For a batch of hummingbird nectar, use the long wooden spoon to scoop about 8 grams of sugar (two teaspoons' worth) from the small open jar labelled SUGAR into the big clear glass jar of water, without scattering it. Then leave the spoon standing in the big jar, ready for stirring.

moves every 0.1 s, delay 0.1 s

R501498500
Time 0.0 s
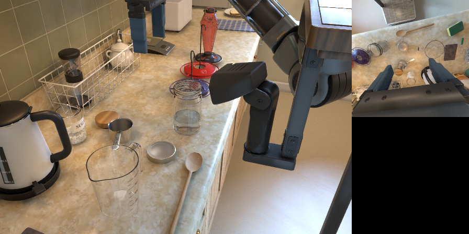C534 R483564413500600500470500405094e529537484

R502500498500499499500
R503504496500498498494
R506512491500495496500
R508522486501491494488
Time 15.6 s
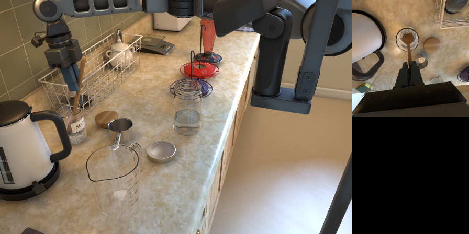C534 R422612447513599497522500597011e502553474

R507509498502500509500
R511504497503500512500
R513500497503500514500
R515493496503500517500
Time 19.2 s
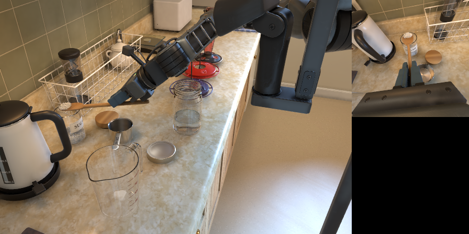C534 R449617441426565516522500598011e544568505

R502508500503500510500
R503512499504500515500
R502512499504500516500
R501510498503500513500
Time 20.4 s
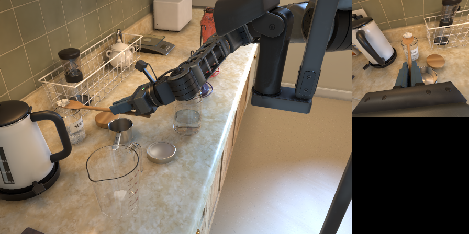C534 R450624441413545519522500598011e551584503

R500492499500501500500
R500486499500503500500
R499480499500504500500
R498472499500505501500
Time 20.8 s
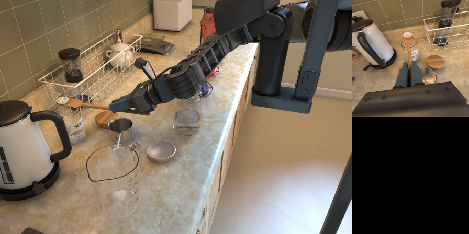C534 R449620441413545522524500597011e548582503

R498467499501506501500
R497460499501508500500
R496455498500509500500
R496453499500510501500
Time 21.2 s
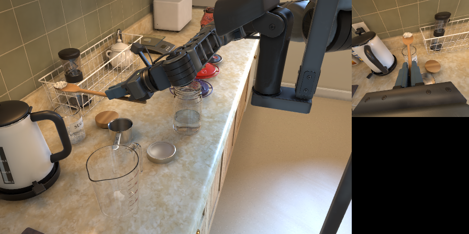C534 R448608440415544529532500595011e542578502

R496452499500511501500
R497453500501512501500
R498455500501513501500
R501460500501515501500e469478485
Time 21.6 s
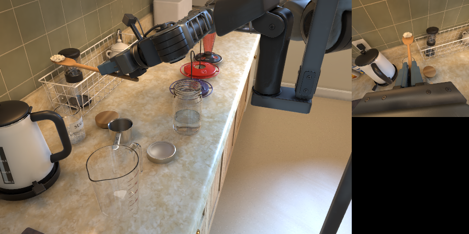C534 R446587440421544543548500588011e528568496

R504466501500515500500e472466485
R506475501500514500500e477450487
R507483501501512500500e483434487
R509491500501511500500e487431484
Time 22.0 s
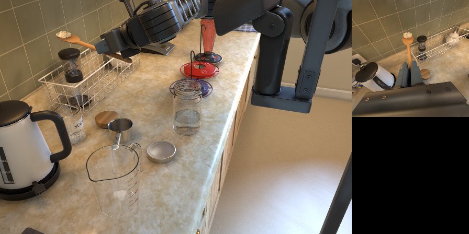C534 R447575441431544558565500576011e518548490

R511494500500512500500e489437481
R514499499500512500500e489445477
R516503498500512500500e489452474
R519507497500513500500e488457471
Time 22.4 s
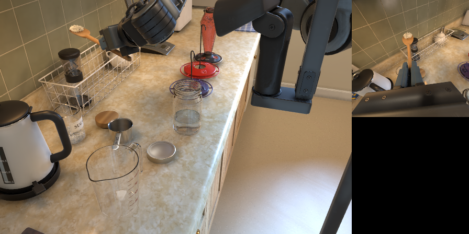C534 R451574441440543568575500566011e515530484

R521510496500514500500e486464467
R524512494500515500500e484471465
R526514492500515500500e483477464
R527516490500514500500e483484466
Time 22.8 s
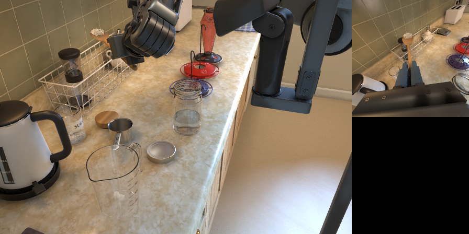C534 R461579439457542580588500548011e507512467

R528516489500514500500e483491467
R528516487500514500500e483495469
R528515486500514500500e483500470
R528515486500513499500e484503473
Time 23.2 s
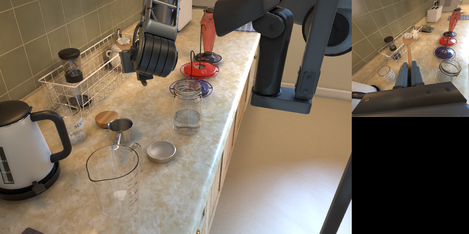C534 R472586434473542587596501529011e501509454

R528514485500512499500e485507475
R528513484500512500500e486508477
R528512484500512500500e487511480
R528512485500513500500e488512483
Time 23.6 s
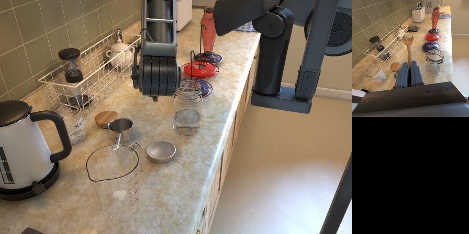C534 R483592428489542590599501512011e495512444

R527511486500512500500e490512485
R525509487500511500500
R522507489500509499500
R518505491500507499500
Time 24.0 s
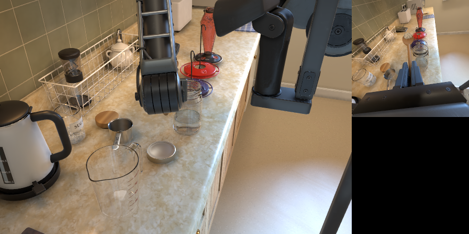C534 R492597423502542591600501497011e492515440

R514504493500505500500
R510502495500504500500
R506501498501503500500
hold
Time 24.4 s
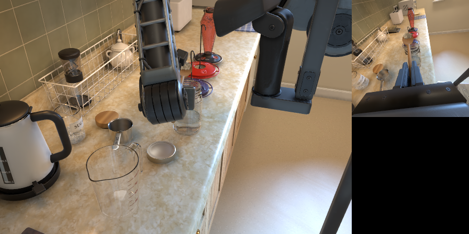C534 R498599420510541590599500489011e490519438

R502499500
hold
hold
hold
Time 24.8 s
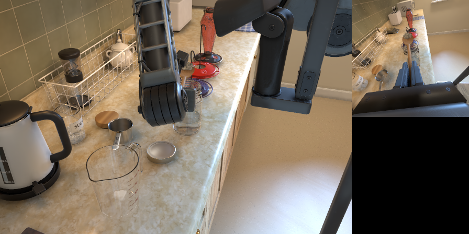C534 R499600420511541591599500488011e490520438

hold
hold
R501498501
hold
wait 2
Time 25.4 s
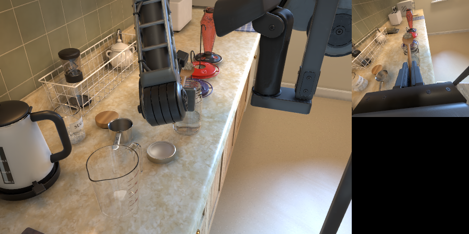C534 R498600420511541591599500488011e490519438

R502500501498500500500
R502502502496500500500
R502504505493500501500
R503506506490500502500
R503505509487500502500
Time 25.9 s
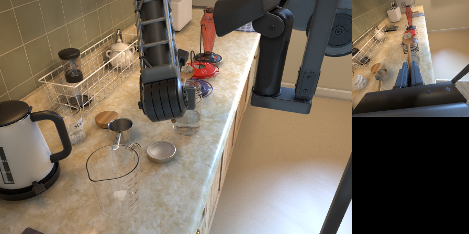C534 R499601421511546588599500488011e491519441

R503502510484500502500e520486535
R503496512482500503500e528480541
R503490512482500503500e534480544
R503486512482500503500e539489551
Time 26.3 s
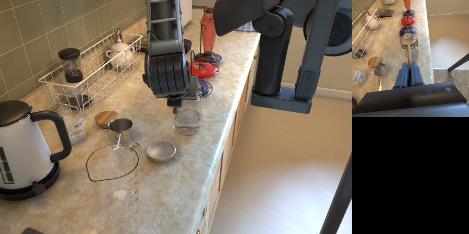C534 R499602426509567574599500488011e503512460

R503484512483500502500e540500553
R503484513484500502500e542501550
R503486514485500502500e544500544
R503488514484500502500e546510544
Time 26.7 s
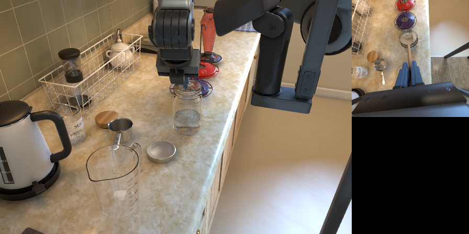C534 R500597431507582557599500488011e516511477

R503489515484500502500e547523546
R503490516484500503500e549524542
R503492517485501502500
R503494518485500502500
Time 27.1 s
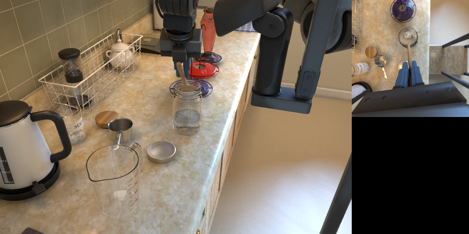C534 R501593437504593537599500489011e535518495

R503496518485500502500
R504500519485500503500
R504506519486500502500
R504513519486500502500
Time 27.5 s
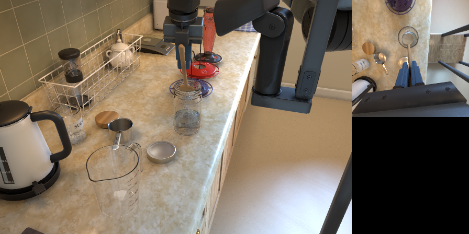C534 R502592446501599513599500488011e561531509

R503519519487500502500
R504523518488500502500e535536508
R503524516490500502500e532532506
R503521512492501501500
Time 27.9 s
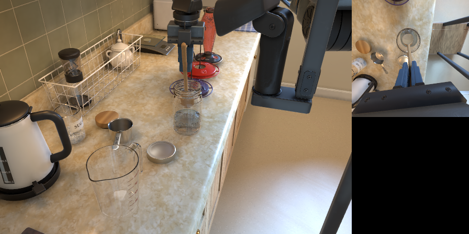C534 R503600453500600496599500489011e573542513

R503519509494500501500
R502516506496500501500
R502512504497500501500
R501507502
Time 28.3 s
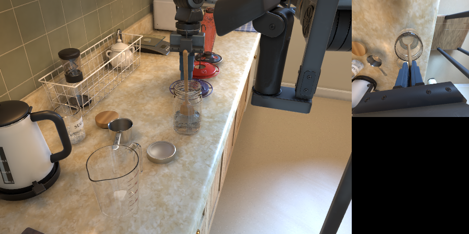C534 R503609458498599485599500488011e582554514

R501504501499500500500
hold
hold
hold
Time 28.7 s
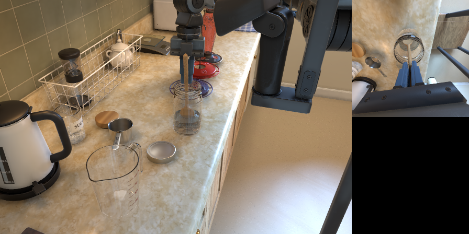C534 R504611458498599484599500488011e583556514

hold
hold
R500498498
hold
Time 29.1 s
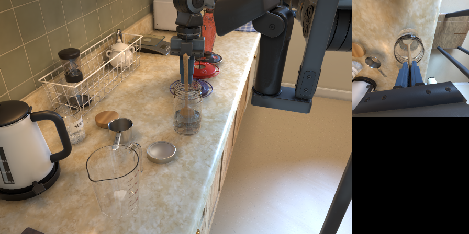C534 R504611458498599484599500488011e582555514

hold
hold
hold
R501500499
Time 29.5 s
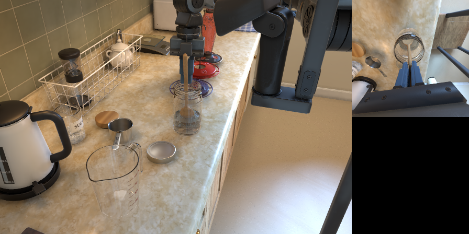C534 R503611458498599484599500488011e582555513

R501502499
R501503499
R501502499
R501502499
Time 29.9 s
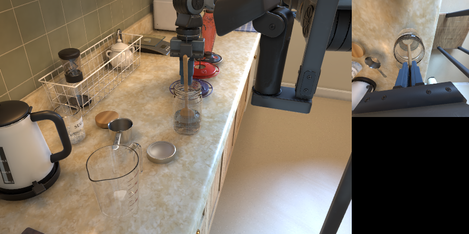C534 R503612458498599484599500488011e582556513

R501503499
R501498499
hold
hold
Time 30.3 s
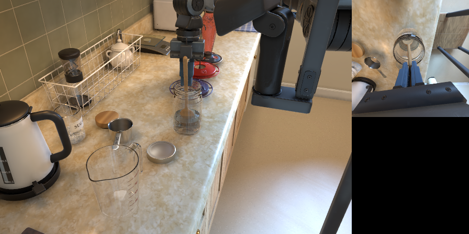C534 R503613458498599484599500488011e582557513

hold
hold
hold
R501499499500500500512
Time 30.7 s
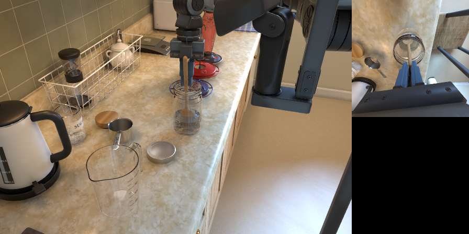C534 R503613458498599484599500488011e582557513

hold
hold
hold
hold
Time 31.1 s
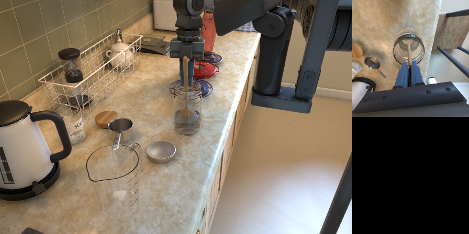C534 R503613458498599484599500488020e582557513

hold
hold
hold
hold
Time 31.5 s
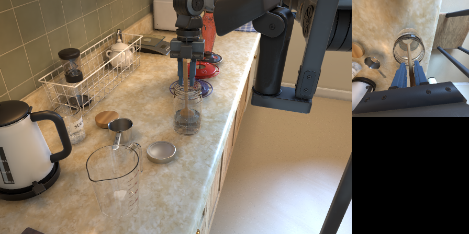C534 R503613458498599484599500488023e582557513

R501497501
R501494504
R502491507
R504488509500500500510
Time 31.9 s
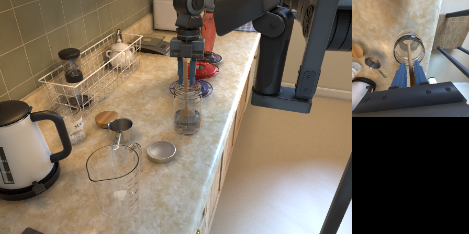C534 R503612459498599484599500488023e583556513

R512481506
R520474502500500500522
R526469497
R528469494500500500523e525480497
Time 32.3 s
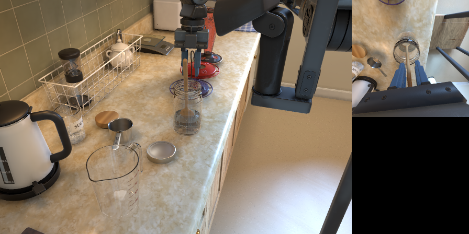C534 R509603461498599484599500488035e591551513

R527471494
R524475494500500500508
R517482495
R511488497
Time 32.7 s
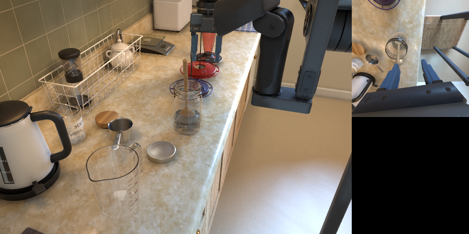C534 R519593459497599484599501488057e600545512

hold
R502497499
hold
hold
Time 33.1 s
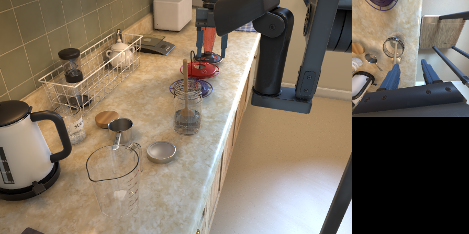C534 R521591459498599484599500488057e601544511

R501499499
hold
hold
hold
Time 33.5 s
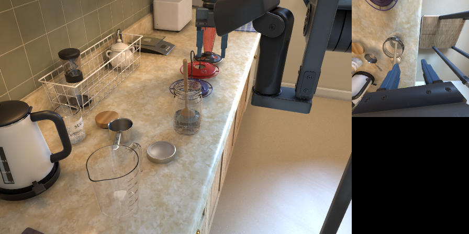C534 R521591459498599484599500488057e601544511

hold
hold
hold
hold
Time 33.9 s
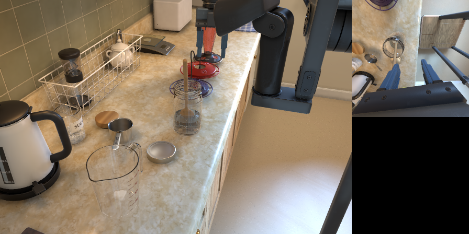C534 R521591459498599484599500488057e601544511

hold
hold
hold
hold
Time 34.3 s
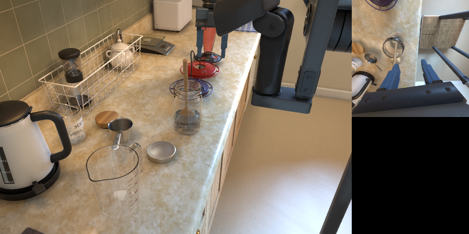C534 R521591459498599484599500488057e601544511

done
